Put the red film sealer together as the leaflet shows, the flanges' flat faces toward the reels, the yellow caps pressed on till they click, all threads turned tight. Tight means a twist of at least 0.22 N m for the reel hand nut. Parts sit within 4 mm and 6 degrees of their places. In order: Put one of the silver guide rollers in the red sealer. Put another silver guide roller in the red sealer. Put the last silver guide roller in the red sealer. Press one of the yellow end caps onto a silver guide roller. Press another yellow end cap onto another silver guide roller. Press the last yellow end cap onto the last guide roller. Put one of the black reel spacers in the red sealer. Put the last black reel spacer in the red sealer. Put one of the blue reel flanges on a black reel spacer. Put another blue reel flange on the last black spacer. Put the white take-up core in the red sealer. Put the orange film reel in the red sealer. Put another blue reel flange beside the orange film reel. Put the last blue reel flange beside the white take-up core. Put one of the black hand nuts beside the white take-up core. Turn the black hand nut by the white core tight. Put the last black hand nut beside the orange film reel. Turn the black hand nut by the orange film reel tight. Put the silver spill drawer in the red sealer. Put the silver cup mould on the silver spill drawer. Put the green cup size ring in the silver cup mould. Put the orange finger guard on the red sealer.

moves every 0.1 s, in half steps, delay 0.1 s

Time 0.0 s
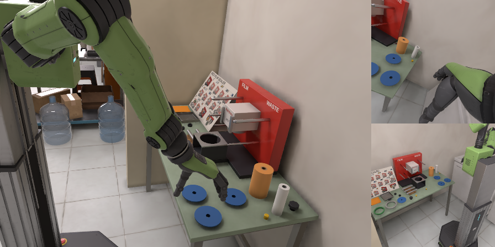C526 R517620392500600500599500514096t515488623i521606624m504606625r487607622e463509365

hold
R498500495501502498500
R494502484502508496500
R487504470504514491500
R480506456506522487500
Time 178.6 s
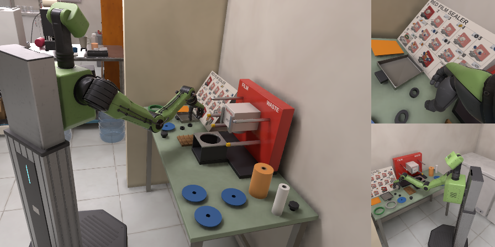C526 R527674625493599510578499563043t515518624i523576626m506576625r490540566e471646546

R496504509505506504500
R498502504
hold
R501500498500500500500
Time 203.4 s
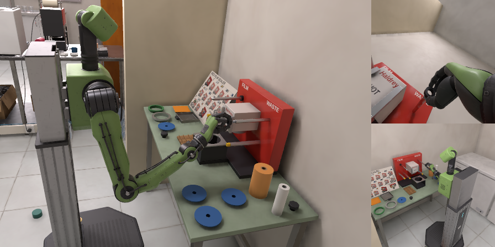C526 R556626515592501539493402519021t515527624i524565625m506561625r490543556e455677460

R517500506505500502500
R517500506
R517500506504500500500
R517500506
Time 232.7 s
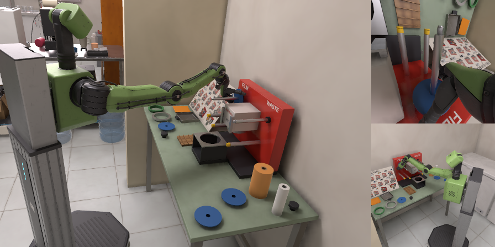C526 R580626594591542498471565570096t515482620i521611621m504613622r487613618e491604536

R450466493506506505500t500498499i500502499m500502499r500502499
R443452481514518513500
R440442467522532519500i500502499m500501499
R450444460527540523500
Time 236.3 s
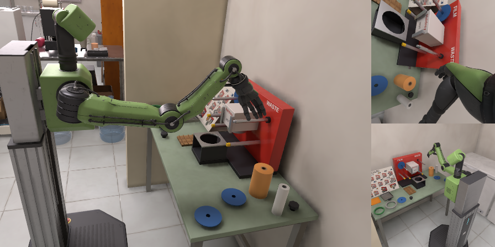C526 R573606483536578448555527579096t515480619i521614620m504614621r487615617e493609477

R506556439522544499500
R506572439525552498500
R503582449527554499500
R499590458528552497500
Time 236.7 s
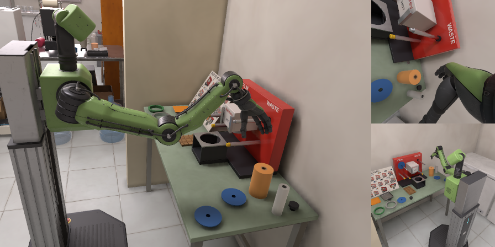C526 R573621471518587454581514557096t515480619i521614620m504614621r487615617e492620469

R496598465528552495500
R493602471531552494500
R488606477532552492500
R484610482533550491500
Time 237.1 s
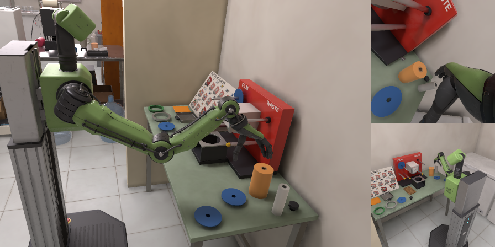C526 R571644465507595470597500523096t515480619i521614620m504614621r487615617e485636462

R477612487535550491500
R473610492535548491500
R473596497530540492500
R474578499525532494500
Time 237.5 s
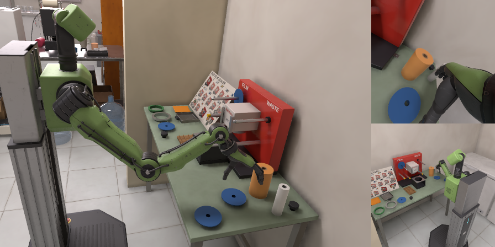C526 R566667464507599492599492487096t515480619i521614620m504614621r487615617e473652456

R480550500518522495500
R489528500510512498500
R496512500
hold
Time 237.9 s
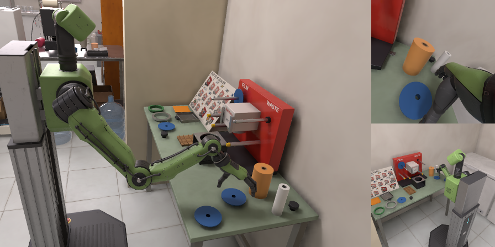C526 R563675464508600500597492475096t515480619i521614620m504614621r487615617e469657454

R500500500500500500500
hold
hold
hold
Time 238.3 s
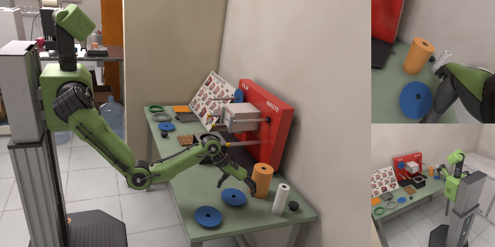C526 R563675464508600500597492475096t515480619i521614620m504614621r487615617e469657454

hold
hold
hold
R503518517503498499500
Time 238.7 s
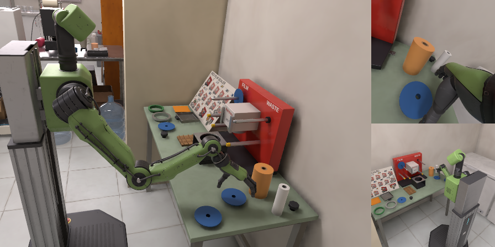C526 R563675464508600500597492475096t515480619i521614620m504614621r487615617e469657454

R507536529504496500500
R505544528504496502500
R504540520504496502500
R501536512
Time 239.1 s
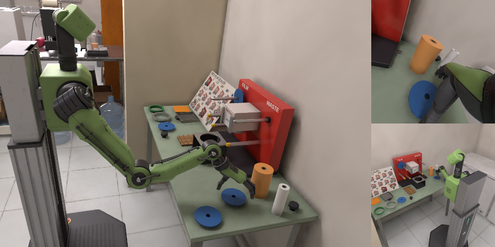C526 R564683469508600503597493478096t515480619i521614620m504614621r487615617e468658458

R500530504
R499524502501498498500
R499518502
hold
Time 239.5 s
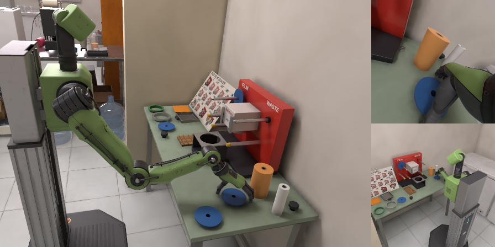C526 R564689470508600504598493479096t515480619i521614620m504614621r487615617e466660458

R500502500
hold
hold
hold
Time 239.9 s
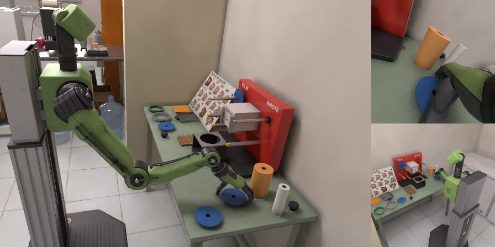C526 R564689470508600504598493479096t515480619i521614620m504614621r487615617e466660458

hold
hold
hold
hold
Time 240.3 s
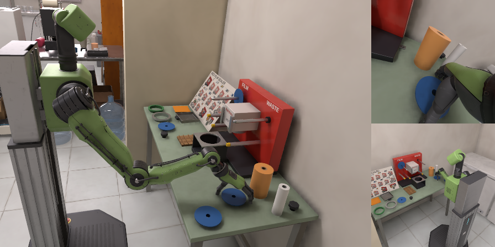C526 R564689470508600504598493479096t515480619i521614620m504614621r487615617e466660458

Rt500503502i500496503m500498502r500496502
Rt500506503i500493504m500495503r500494503
Rt500507503i500491504m500495503r500494503
Rt500506503i500492503m500494503r500495502
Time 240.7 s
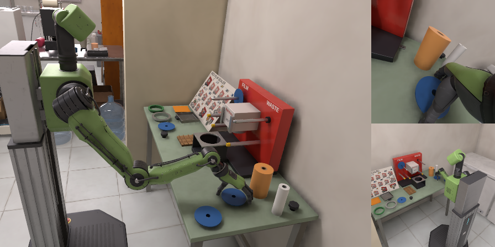C526 R564689470508600504598493479096t515485621i521607624m504610623r487609620e466660458

Ri500495502m500495502r500496501
Rt500505502m500495501r500496501
R501500498t500501500m500495500r500493501
Ri500499500m500495500
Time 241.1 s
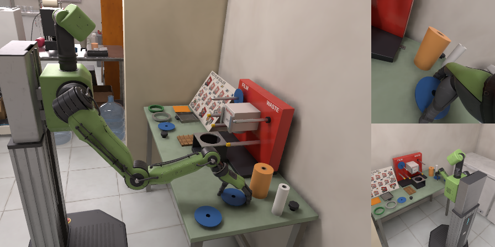C526 R564689470508600504598493479096t515487623i521604625m504603625r487603622e466660458

Ri501500500m500495500r500495500
Ri500501500m500495500r500496500
Rt500506502i499500500m500500501r500498500
Rt500511503i499497501m500499500
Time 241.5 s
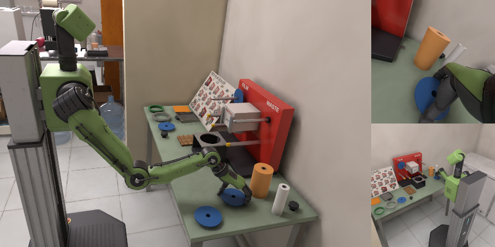C526 R564689470508600504597493479096t516486622i521603625m504601625r487598622e466660458

Rt499512503i500495501m500498500
Rt499512503i500494502m500494500
Ri500493501m500493500r501498500
hold
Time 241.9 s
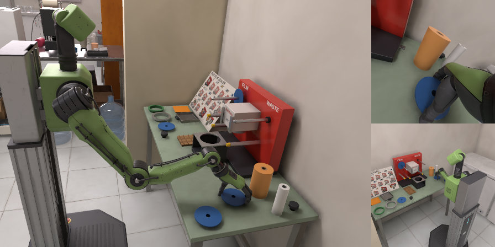C526 R564689470508600504597493479096t516489623i521602625m504601625r487599622e466660458

Rr501497500
R498500499500500500500
hold
R500500500
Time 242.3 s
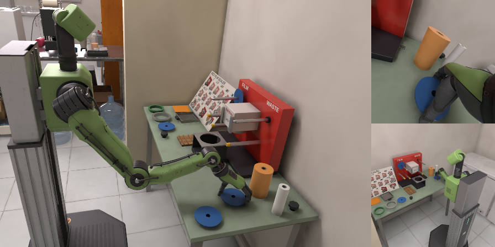C526 R564689470508600504597493479096t515488623i521601625m504600625r488598621e466660458

hold
hold
hold
hold
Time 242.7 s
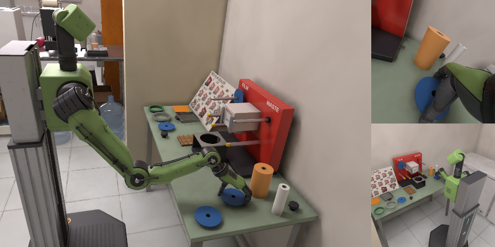C526 R564689470508600504597493479096t515488623i521600625m504600625r488598621e466660458

hold
R500488500
R498472499
R497450497498500495500
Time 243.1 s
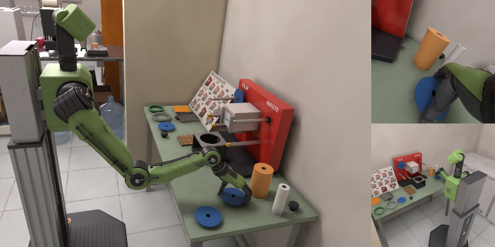C526 R564686470508600503597493479096t515488623i521600625m504600625r488598621e467659458

R494434493497498488500
R481420485492492470500
R462416478487484455500
R445422480484480447500
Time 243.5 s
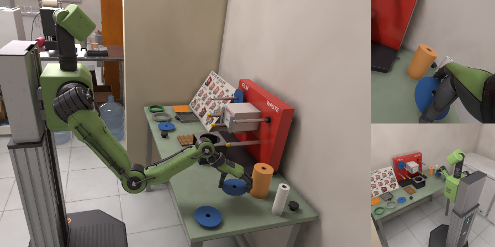C526 R561670467529596499595471486096t515488623i521600625m504600625r488598621e460663451

R436430486483476444500
R427444498484470447500
R426456504485466451500
R434474505487466461500
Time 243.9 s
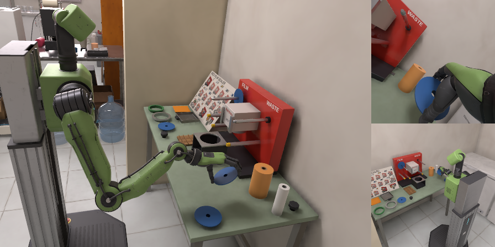C526 R547656465564577498577436510096t515488623i521600625m504600625r488598621e440668431

R449490506490470474500
R472500505495482487500t498511503m501495501r500497501
hold
hold
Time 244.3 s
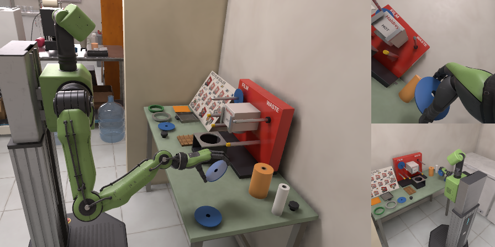C526 R541654466573568504566428523096t515487623i521600625m504600625r487598622e432664420

Rt500512503i499496501r500499500
R499500497
B504500502
R500500500 B515500510
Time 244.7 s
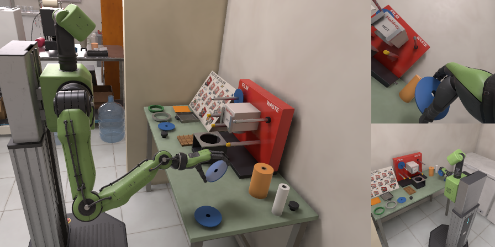C526 R541654466573568504566428523096t515488623i521601625m504600625r487599622e432664419

B530501522
R506506505 B541501530
B541501529
B531501522
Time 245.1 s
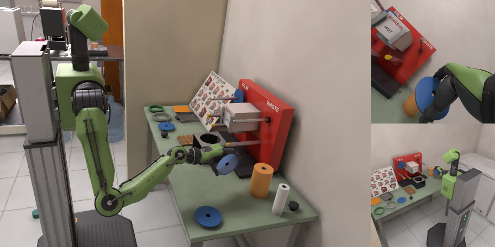C526 R559655484572569510564429528096t515488623i521601625m504600625r487599622e453664429

B515500511
hold
hold
hold
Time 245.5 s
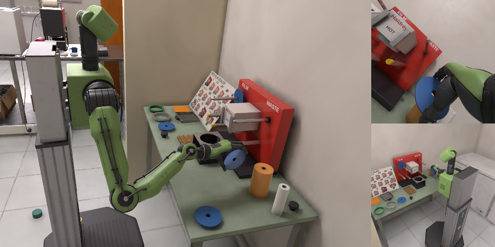C526 R561654488572568511563428529096t515488623i521601625m504600625r487599622e458664431

hold
R502500501r501497500
hold
hold
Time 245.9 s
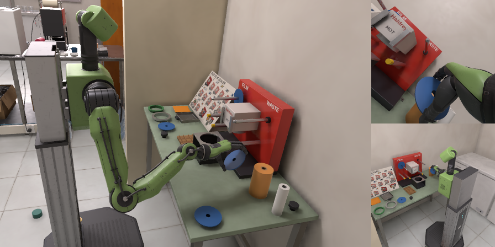C526 R562654488572568511563428529096t515488623i521601625m504600625r487598621e458664431

hold
hold
R480492520496488489500
R460482539493476477500
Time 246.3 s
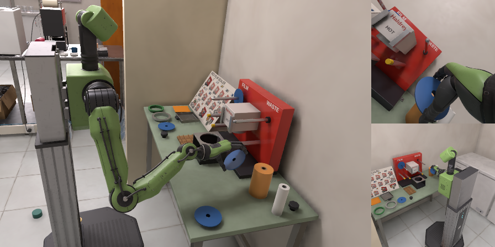C526 R560654489574566513560427533096t515488623i521601625m504600625r487598621e457665431

R453472556495470467500
R454464563500470461500
R466456561507474455500
R479450556514482449500
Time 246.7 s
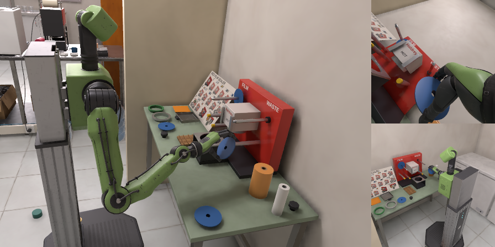C526 R552645503585543529529414542096t515488623i521601625m504600625r487598621e450669435

R495444555520492450500
R506440551526498452500
R513446543526502461500
R515456535524504471500
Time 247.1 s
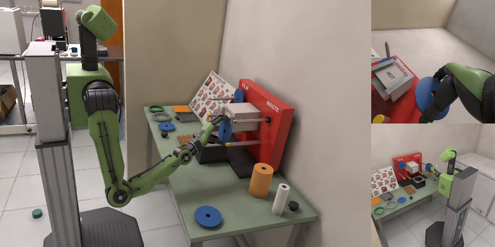C526 R553631514593506535496404527096t515488623i521601625m504600625r487598621e450677456

R511470525516504483500
R506482516509502491500
hold
R500498500501500498500
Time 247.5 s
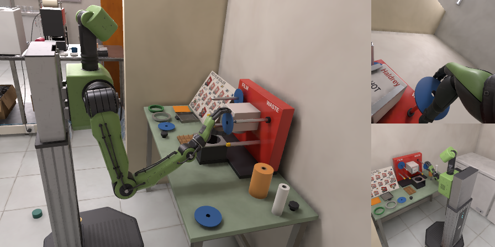C526 R554626518594494533487403519096t515488623i521601625m504600625r487598621e452678466

hold
hold
hold
hold
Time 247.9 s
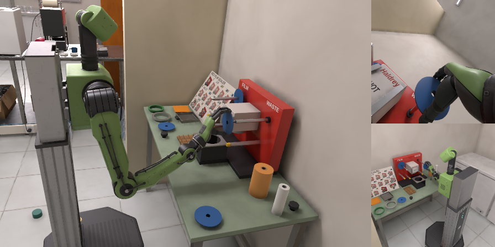C526 R554626517594494533487403519096t515488623i521601625m504600625r487598621e452678465

R499500502
hold
hold
hold
